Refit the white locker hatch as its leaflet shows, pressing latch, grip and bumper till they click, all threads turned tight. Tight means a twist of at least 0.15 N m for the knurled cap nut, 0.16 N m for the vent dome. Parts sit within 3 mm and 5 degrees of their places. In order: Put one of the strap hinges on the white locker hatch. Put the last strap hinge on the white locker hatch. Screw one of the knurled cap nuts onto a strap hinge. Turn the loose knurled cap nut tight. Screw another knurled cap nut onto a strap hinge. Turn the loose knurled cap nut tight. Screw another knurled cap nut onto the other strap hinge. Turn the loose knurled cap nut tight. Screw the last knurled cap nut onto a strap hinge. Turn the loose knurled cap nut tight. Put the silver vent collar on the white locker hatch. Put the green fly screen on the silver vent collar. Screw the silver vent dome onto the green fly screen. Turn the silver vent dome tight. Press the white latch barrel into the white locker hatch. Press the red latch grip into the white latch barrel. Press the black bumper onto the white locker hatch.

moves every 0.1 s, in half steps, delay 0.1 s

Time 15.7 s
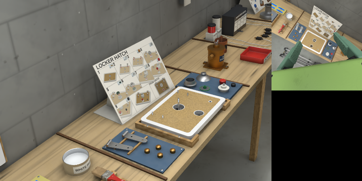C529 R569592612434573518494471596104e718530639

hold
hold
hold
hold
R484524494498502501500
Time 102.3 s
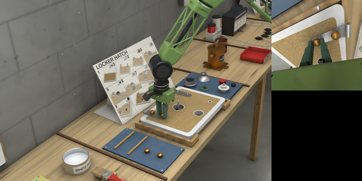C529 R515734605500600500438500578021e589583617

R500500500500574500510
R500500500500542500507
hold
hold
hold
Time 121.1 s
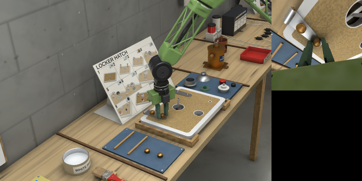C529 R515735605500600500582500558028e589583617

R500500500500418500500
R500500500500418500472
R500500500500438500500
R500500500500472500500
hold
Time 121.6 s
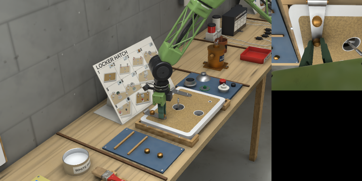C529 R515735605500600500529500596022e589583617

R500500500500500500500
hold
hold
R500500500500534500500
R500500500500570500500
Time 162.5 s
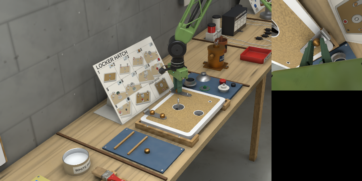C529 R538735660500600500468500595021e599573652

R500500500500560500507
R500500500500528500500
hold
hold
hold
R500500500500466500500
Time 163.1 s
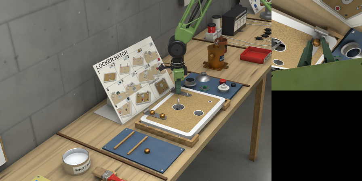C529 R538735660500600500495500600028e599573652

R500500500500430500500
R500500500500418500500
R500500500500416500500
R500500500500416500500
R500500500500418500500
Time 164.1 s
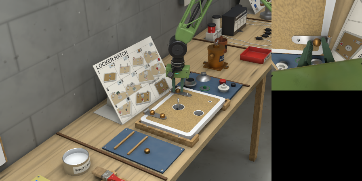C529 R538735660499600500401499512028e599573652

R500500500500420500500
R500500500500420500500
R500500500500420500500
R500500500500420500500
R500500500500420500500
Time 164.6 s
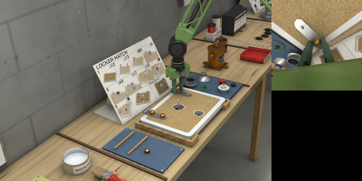C529 R538735660499600500419499441028e599573652

R500500500500420500500
R500500500500420500500
R500500500501418502500
R500500500501418502500
R500500500502420499500
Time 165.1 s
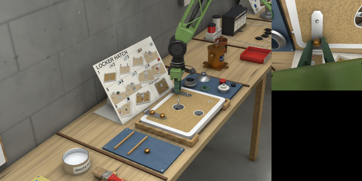C529 R538735660499600499482499402028e599573652

R500500500502420499500
R500502500500420500500
R500500500500420500500
R500500500500418500500
R500500500500416500500
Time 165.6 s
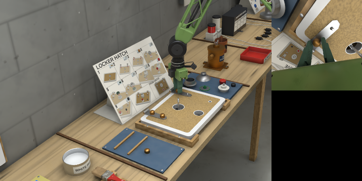C529 R538735660500600500554500416028e599574652

R500500500500416500500
R500500500501418502500
R500500500501418502500
R500498500500416500500
R500500500500416500500
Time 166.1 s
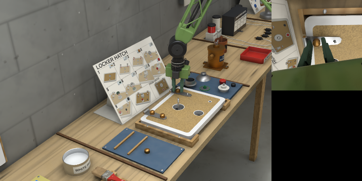C529 R538735660499600500598501478028e599573652

R500500500500418500500
R500500500500418500500
R500500500500416500500
R500500500501416502500
R500500500501418502500
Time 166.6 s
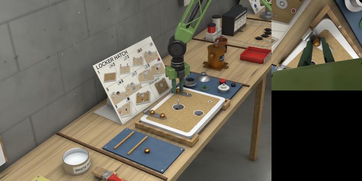C529 R538735660500600499585501553028e599573652

R500500500502424499472
R500500500502452499500
R500500500500482500500
hold
hold
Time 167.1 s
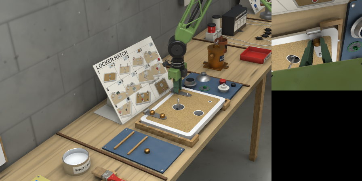C529 R538735660500600500553500585021e599574652

hold
hold
hold
R500500500500536500500
R500500500500570500500
R500500500500582500500
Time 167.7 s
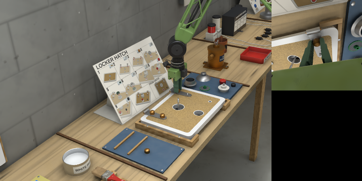C529 R538735660500600500567500574021e599574652

R500500500500582500500
R500500500500582500500
R500500500498584501500
R500500500498584501500
R500500500500582500500
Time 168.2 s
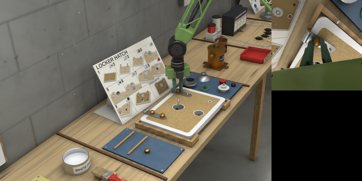C529 R537735660500600499600501505021e599574652

R500500500500582500500
R500500500500584500500
R500500500500584500500
R500500500500582500500
R500500500500582500500
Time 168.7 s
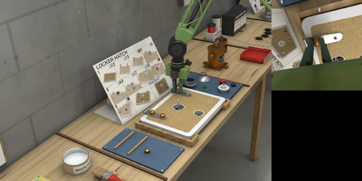C529 R537735660499600500575500434021e599573652

R500500500498584501500
R500500500498582501500
R500500500499580498500
R502500499499580498500
R500500500498582501500
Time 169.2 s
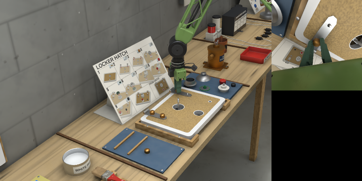C529 R537735660500600500509500400021e599574652

R500500500498580501500
R500500500499580498500
R502500499499580498500
R500500500500580500500
R500500500500580500500
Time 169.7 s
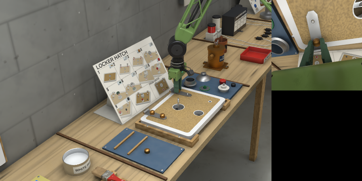C529 R537735660500600500438500422021e599574652

R500500500500580500500
R500500500500580500500
R500500500500580500500
R500500500498580501500
R500500500498580501500
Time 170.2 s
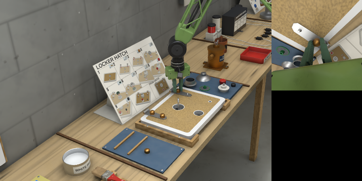C529 R537735660500600500401500485021e599574652

R500500500500582500500
R500500500500582500500
R500500500500582500500
R500500500500584500500
R500500500500584500500
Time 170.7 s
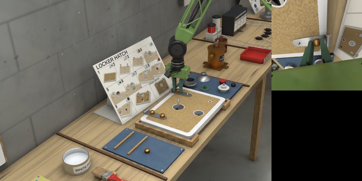C529 R537735660499600500418500558021e599574652

R500500500500578500500
R500500500500552500500
hold
hold
R500500500500502500500
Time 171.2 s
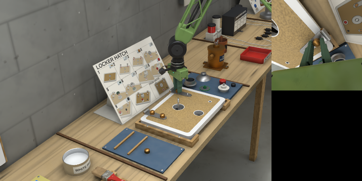C529 R538735660500600500452500588021e598574652

hold
R500500500500502500511
hold
hold
hold
hold
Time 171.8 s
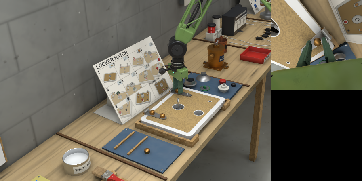C529 R538735660500600500453500588031e599574652

hold
R500474500
R498446497500494500500
R493428478500474500500
R481432455500452500500
R471456428500436500500
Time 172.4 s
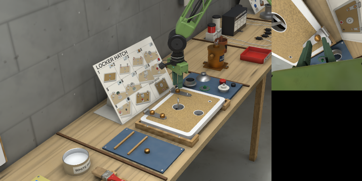C529 R536724657499600500442500581032e606567648

R464482415500428500500
R462502412500426500500
R464504415500428500500
R467504419500428500500
R467506423500426500518
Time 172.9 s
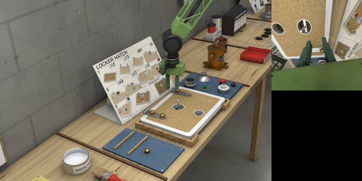C529 R528720634500600500404499528032e603569634

R469506426498426501500
R469506426498428501500
R471506428500428500500
R471506428500426500500
R469504429500426500500
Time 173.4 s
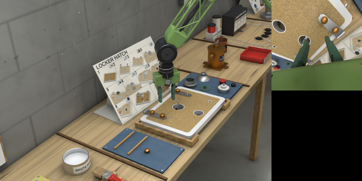C529 R520721614500600500408500460050e598574622

R470504431500426500500
R471506428500426500500
R471506428500428500500
R471506428498428501500
R469504426498426501500
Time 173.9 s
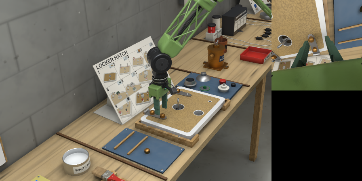C529 R512723595500600500455500411050e594580611

R467506423500426500500
R467506419500426500500
R464508415500428500500
R463508414500430500500
R465508417500436500500
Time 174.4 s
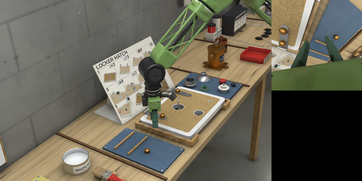C529 R504724573500600500522500402050e588589598

R468510425498446501500
R477520441498460501500
R484528458500472500500
R490530478500486500500
R496528491
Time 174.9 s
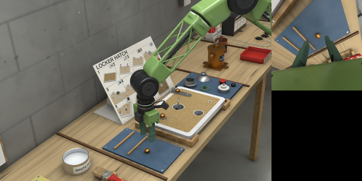C529 R497729556501600500558500419050e584598589

R500516500
hold
hold
hold
hold
R498522501501500502486
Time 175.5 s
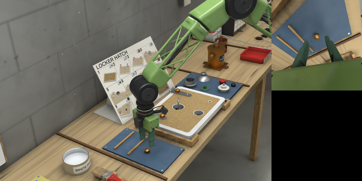C529 R497732556500600500558500419050e583599588

R496542501
R497550499
R498540501
R500528500
R500522500
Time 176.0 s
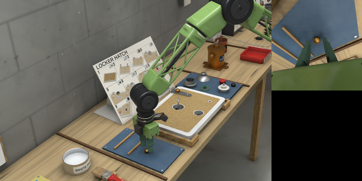C529 R497742556500600500558500419036e579605587

R500512500
hold
hold
R500498500500500500482
hold
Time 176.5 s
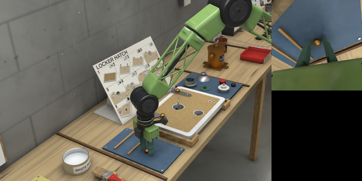C529 R496744556500600500558500419036e579605587

R500500500
hold
hold
hold
R502500499500500500494
hold
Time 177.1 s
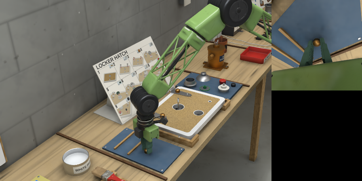C529 R497744556500600500558500419021e579605587

R500500500
hold
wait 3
R501478502
R504456507500498500500
R519444531500484500500
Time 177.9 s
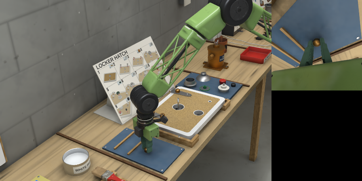C529 R497739557499600500559501419021e581602588

R531448556500470500500
R544454579500456500500
R552468591500448500500
R555478595499440498500
R555480595501436497500
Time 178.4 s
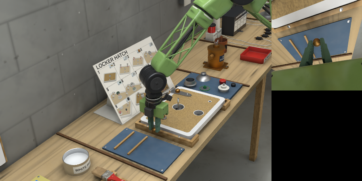C529 R508729578499600499587500450021e590587602

R554480594502432499500
R553480592500432500500
R552480591500432500500
R552480588502430499500
R550482584502430499500
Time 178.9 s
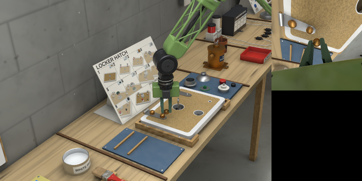C529 R522724603499600499599501512021e598575617

R550482587502432499500
R551482589500432500500
R551482589500432500500
R552480591502434499500
R554480594502434499500
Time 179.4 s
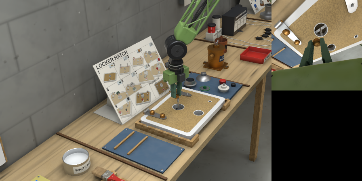C529 R535719627500600499573501568021e607566631

R555480595500438500500
R554482594500444500500
R548500581502452499500
R537530562502464499500
R520552537502478499500
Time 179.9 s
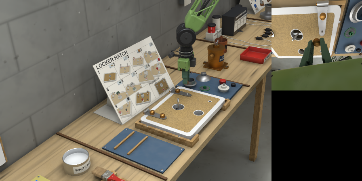C529 R548719650500600499533501594021e614561645

R508556516
R502548503500498500500
R500536500
R500522500
hold
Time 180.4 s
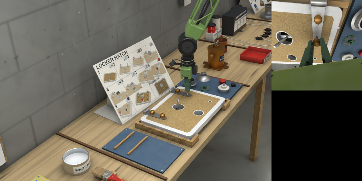C529 R549730652501600500529500596021e606567647

hold
hold
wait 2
R500502500
R498506501
R497508502501502502500
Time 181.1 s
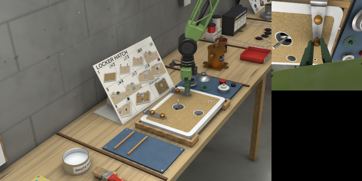C529 R549731652500600500529500596021e606567647

R498508501
R500508500
R500510500
R500510500
R500510500
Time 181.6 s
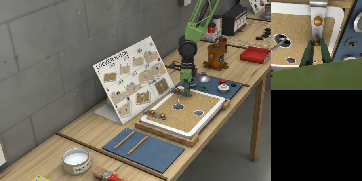C529 R548733652500600500530500595021e604569647

hold
R500500500
hold
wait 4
R500500500500534500500
R500500500500570500500
